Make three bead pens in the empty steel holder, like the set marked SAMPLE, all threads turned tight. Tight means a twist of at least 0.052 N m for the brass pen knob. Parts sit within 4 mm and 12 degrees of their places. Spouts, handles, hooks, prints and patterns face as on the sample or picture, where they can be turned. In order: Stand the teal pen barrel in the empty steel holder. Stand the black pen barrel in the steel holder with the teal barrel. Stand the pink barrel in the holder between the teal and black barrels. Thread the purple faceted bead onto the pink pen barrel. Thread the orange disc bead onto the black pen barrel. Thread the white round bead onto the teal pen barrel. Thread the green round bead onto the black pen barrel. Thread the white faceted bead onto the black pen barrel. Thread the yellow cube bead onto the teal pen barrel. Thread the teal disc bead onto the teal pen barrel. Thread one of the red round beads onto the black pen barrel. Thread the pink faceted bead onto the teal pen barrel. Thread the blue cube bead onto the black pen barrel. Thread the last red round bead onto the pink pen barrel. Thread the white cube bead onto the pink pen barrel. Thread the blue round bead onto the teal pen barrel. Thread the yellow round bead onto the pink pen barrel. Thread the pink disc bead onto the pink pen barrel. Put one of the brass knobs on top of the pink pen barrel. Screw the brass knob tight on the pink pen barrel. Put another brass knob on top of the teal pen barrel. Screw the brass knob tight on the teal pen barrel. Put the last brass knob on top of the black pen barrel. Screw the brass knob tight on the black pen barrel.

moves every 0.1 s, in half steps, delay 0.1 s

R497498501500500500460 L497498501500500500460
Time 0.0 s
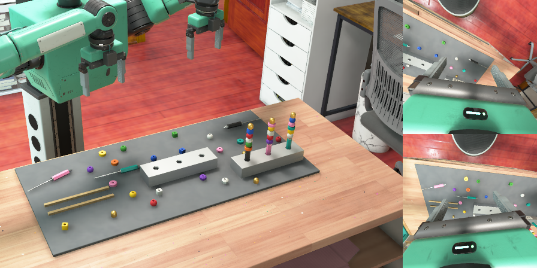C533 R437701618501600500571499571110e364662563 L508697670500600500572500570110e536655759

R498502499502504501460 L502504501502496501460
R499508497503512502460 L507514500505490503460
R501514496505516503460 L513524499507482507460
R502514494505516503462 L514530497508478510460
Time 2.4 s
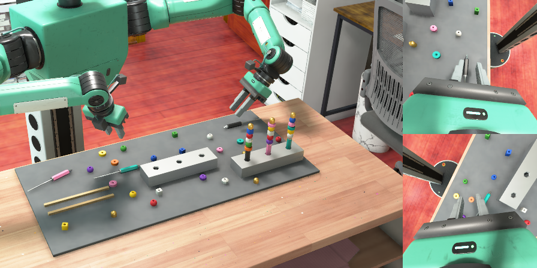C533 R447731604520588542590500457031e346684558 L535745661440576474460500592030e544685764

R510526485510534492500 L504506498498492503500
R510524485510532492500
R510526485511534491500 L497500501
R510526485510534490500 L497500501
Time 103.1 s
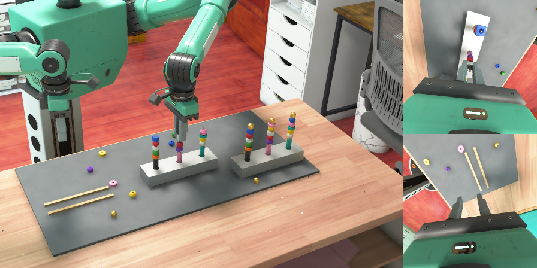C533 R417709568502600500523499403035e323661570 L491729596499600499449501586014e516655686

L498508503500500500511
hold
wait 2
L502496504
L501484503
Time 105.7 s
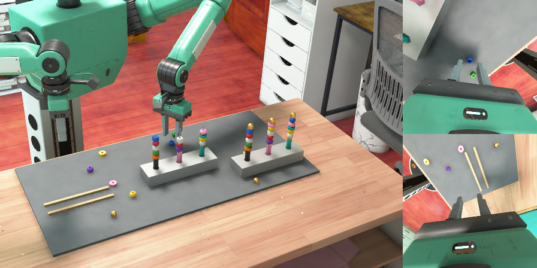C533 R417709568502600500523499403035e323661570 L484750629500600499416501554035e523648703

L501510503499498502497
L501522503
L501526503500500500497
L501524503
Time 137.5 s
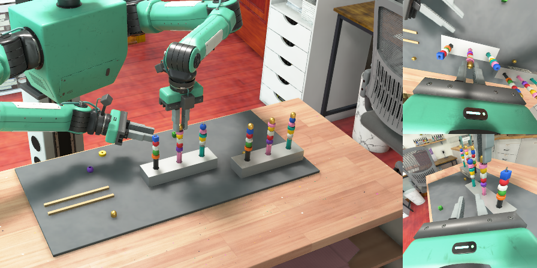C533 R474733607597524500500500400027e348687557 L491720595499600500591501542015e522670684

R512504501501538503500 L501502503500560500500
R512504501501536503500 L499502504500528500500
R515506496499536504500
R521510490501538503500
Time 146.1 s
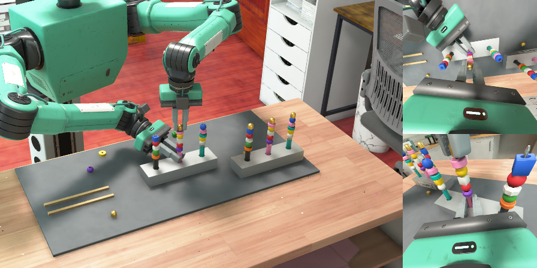C533 R494743595581530450447500415013e390692561 L490720596499600501599501510014e522672684

L501500503500502500500
hold
hold
L499500502498472499510
L499500502498440499508
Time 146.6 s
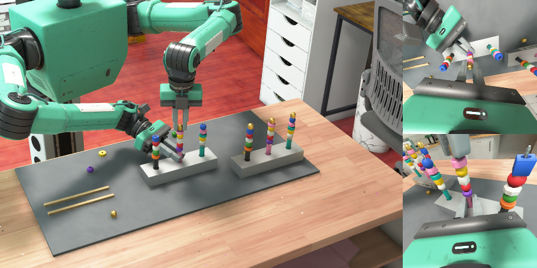C533 R494743595581530450447500415013e390691561 L491720596499600501600501508014e522672684

L501498503500414500500
L499496504500398500500e494482501
L498496503500392500500
L499496502499390502500
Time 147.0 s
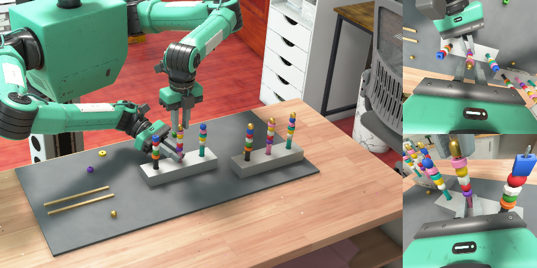C533 R494743595581530450447500415013e390691561 L491721596499600500579501561022e522670685

L501496503499390502500
L501496503500390500500e493480503
L501498503500388500500
L499498502498390499500
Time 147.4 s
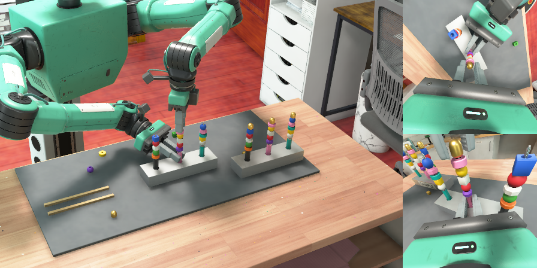C533 R494743595581530450447500415013e390691561 L491720596499600500509501600022e521665686

L499500504500390500500
L498498503499390502500e489476502
L499498502499390502500
L501498503498390499500
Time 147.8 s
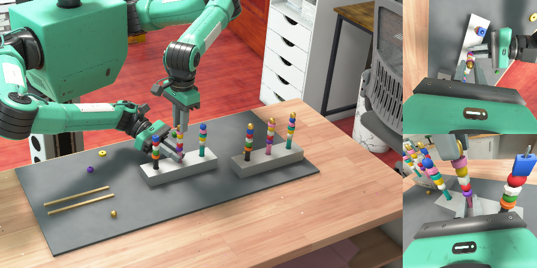C533 R494743595581530450447500415013e390691561 L491720596499600499433500574022e519660686

L499498504500390500500
L499498504500390500500
L501498503500390500500e481474496
L501498503498390499500
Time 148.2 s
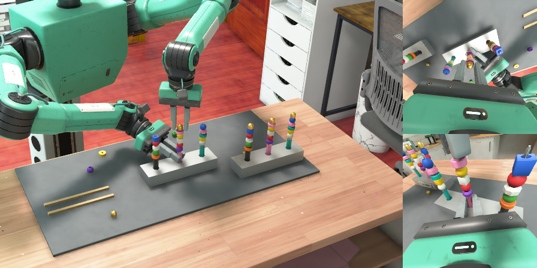C533 R494743595581530450447500415013e390691561 L491720596500600499400500502022e517655687

L499498504500390500500
L498498503499390502500
L501498503500388500500e475474495
L499498504500390500500
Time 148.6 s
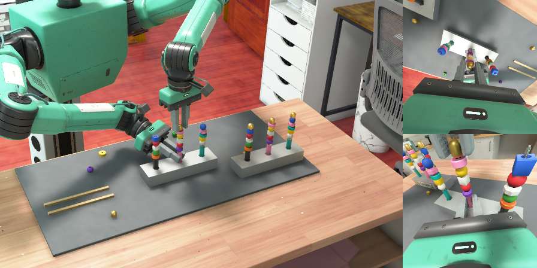C533 R494743595581530450447500415013e390691561 L491720596501600499431500428022e512649687

L498498503500390500500
L498498503500390500500
L501498503500390500500
L501498503500390500500e465474490
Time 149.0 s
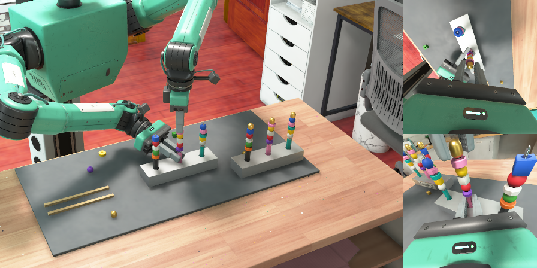C533 R494743595581530450447500415013e390691561 L491720596501600500505500400022e506643686

L499498504500390500500
L498498503498392499497
L498498503500408500500
L501498503500428500500
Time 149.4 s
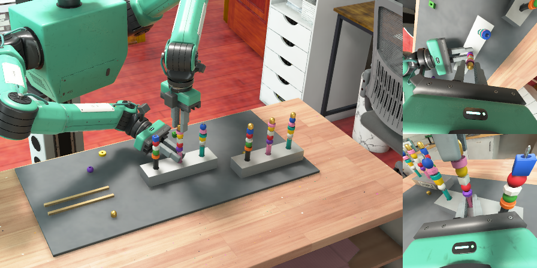C533 R494743595581530450447500415013e390691561 L491721596501600501576500436022e499636685

L501498503500458500500
hold
hold
L501498503500502500497
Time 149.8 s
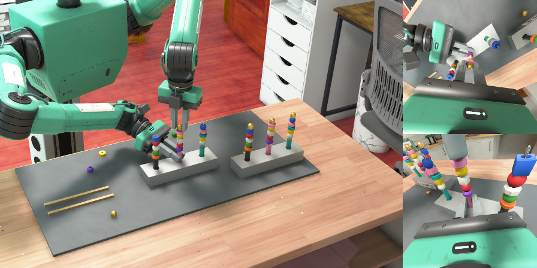C533 R494743595581530450447500415013e390691561 L490720596500600501594500466019e495634684

hold
L499498504499500502497
hold
L498498503500500500500
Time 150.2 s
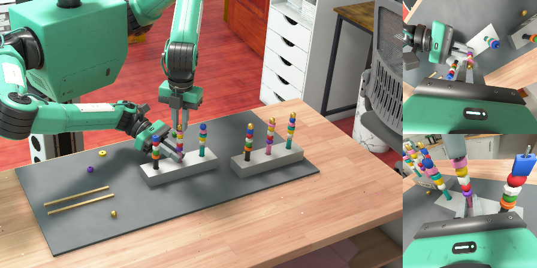C533 R494743595581530450447500415013e390691561 L491720596500600501594500465015e496634684

hold
hold
hold
L499498504500528500500
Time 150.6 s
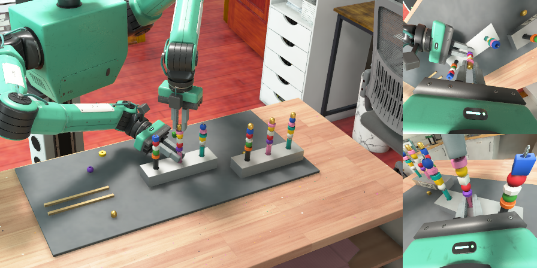C533 R494743595581530450447500415013e390692561 L491720596500600501594500465015e495634684

L501500503500560500500
L501500503500586500500
L501500503499602502500
L501500503499608502500
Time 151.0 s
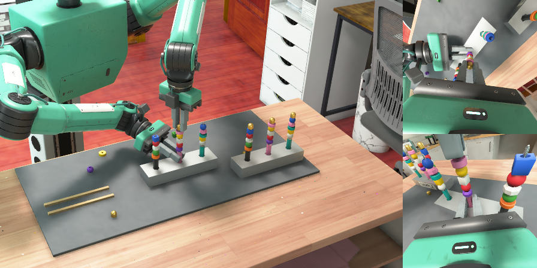C533 R494743595581530450447500415013e390692561 L491720596501600501574500432015e499637685

L499502504500610500500
L499502504500610500500e528532498
L501502503500610500500
L501502503500610500500
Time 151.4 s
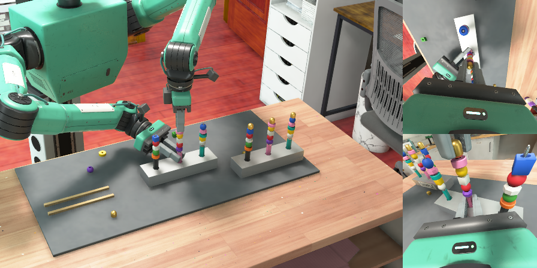C533 R494743595581530450447500415013e390692561 L491720596501600500501500400015e507643686

L499502504500610500500
L499502504500610500500
L499502504500610500500
L501502503500610500500e519532496
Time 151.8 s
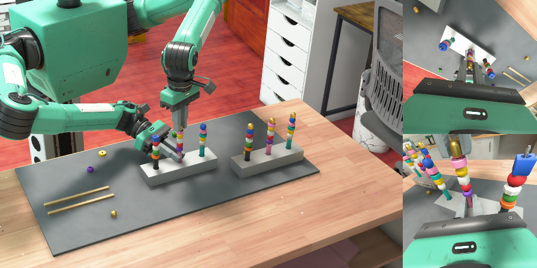C533 R494743595581530450447500415013e390692561 L491720596502600499428500431015e513649687

L501502503500610500500
L501502503500610500500
L501502503500610500500
L501502503500610500500
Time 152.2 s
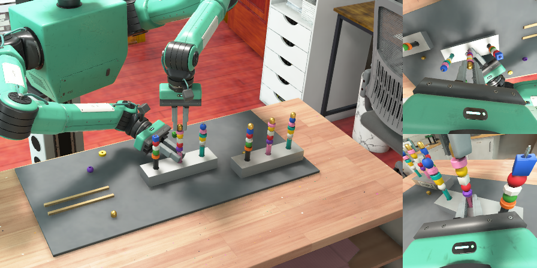C533 R494743595581530450447500415013e390691561 L491720595501600498400501505015e517655687

L501502503500610500500e511528495
L501502503500610500500
L499502504501610498500
L501502503501610498500
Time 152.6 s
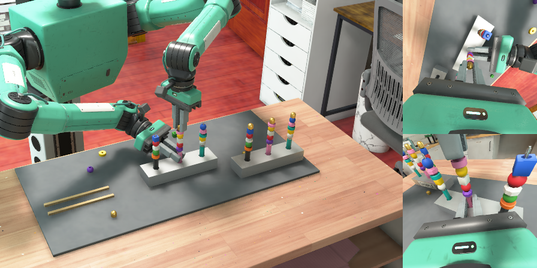C533 R494743595581530450447500415013e390691561 L490720595499600498436501577015e519661686

L501502503500612500500
L501502503500610500500e506524495
L502502504500610500500
L501502503500610500500
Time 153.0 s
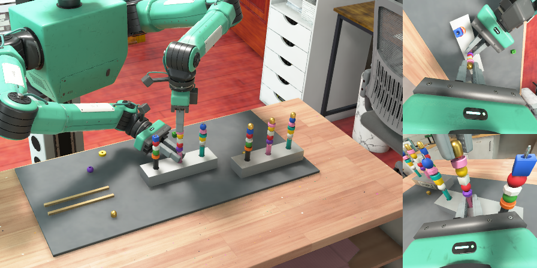C533 R494743595581531450447500415013e390691561 L490720596499600499512501599015e521666686

L501502503501610498500
L501502503501610498500e500518490
L501502503500608500500
L501502503500594500500
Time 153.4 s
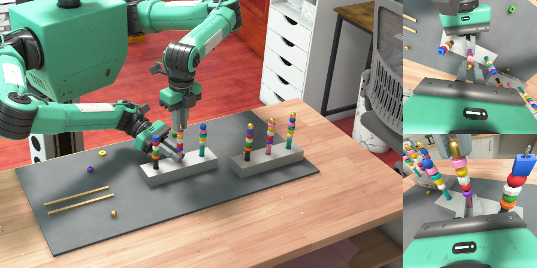C533 R494743595581530450447500415013e390691561 L490721596499600500581500558015e522670684

L501502503500574500500
L501502503500540500500
L501502503500514500500
hold
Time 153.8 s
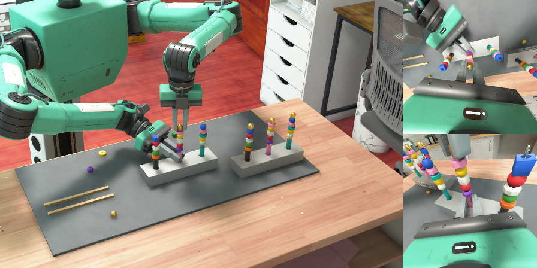C533 R494743595581530450447500415013e390691561 L491721596499600501600501509015e523673684

hold
L501500503500470500507
L501500503500438500500
L499498502500414500500e494484501
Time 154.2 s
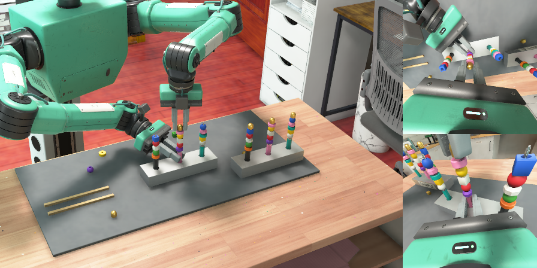C533 R494743595581530450447500415013e390691561 L491721596499600501599501515022e523672684

L499498502500398500500
L499496502498390499500
L499498504497390501500
L501496503499390502500
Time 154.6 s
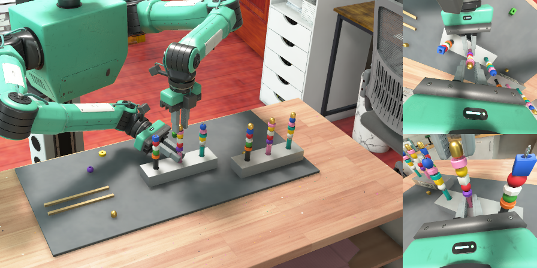C533 R494743595581530450447500415013e390691561 L490721595499600500565500576022e522669685

L501496503499390502500e493480500
L499498502500390500500
L498498503500390500500
L499498504500390500500
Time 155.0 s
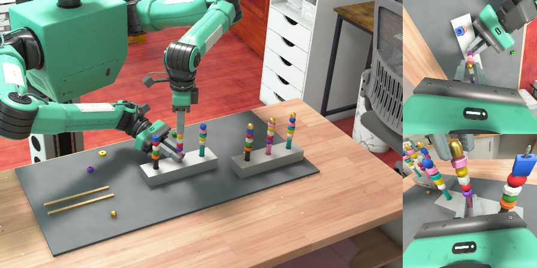C533 R494743595581530450447500415013e390691561 L491720595499600499489501599022e521664686

L501498503499390502500e489476502
L501498503499390502500
L499498504500390500500
L499498504500390500500
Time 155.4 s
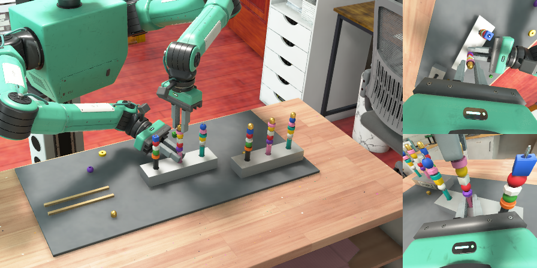C533 R494743595581530450447500415013e390692561 L491720595499600498419500559022e519659687

L499498502498390499500
L501498503500390500500e481474496
L499498504500390500500
L499498504500388500500
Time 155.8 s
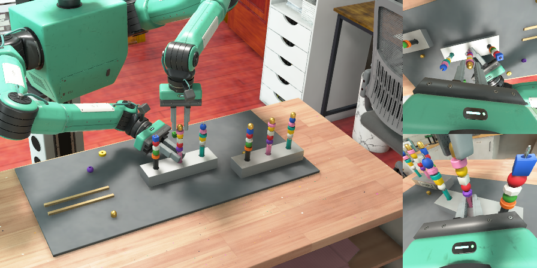C533 R494743595581530450447500415013e390691561 L491721596501600499402500482022e516654687

L498498503500390500500
L501498503500390500500
L501498503498390499500e475472495
L499498504498388499500
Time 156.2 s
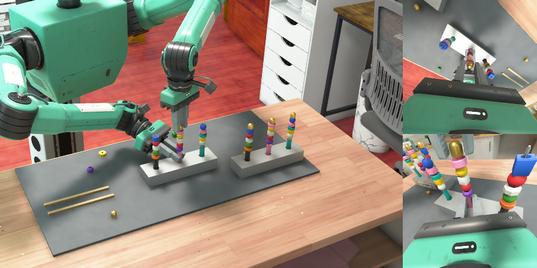C533 R494743595581530450447500415013e390692561 L491720596501600500446500416022e511648686

L498498503500390500500
L499498502499392502500
L499498502500390500500
L499498504500390500500e464474489
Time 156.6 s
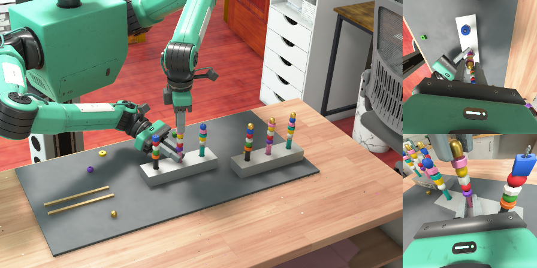C533 R494743595581530450447500415013e390691561 L491721596501600500526500403022e505642686

L499498504500392500497
L499498504500406500500
L501498503500428500500
L501498503500458500500
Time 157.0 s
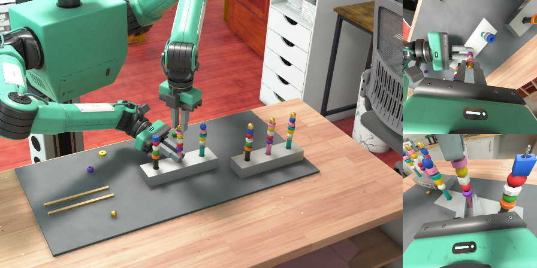C533 R494743595581530450447500415013e390691561 L491721596501600501586500449019e498636685

hold
hold
L501498503500502500497
hold
